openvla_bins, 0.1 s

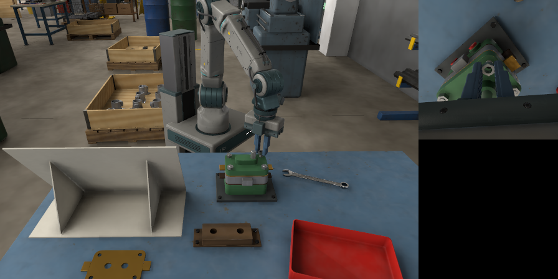R 167 33 937, 1 86 51, 82 29 -49, 16. Base. Camera 635, -1 -86 -51

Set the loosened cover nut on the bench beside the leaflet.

126 120 122 128 128 128 0 128 128 128
